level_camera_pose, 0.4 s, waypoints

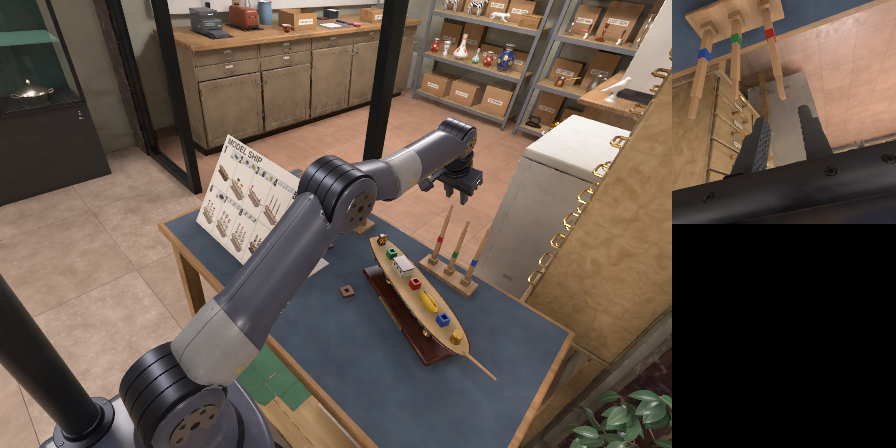R 351 487 764, 37 85 37, -70 0 72, 32. Base. Camera 1506, 5 62 78, 100 -8 0
R588622441537585537430500572032 B500500500

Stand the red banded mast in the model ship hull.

R587640442538585537430501572032
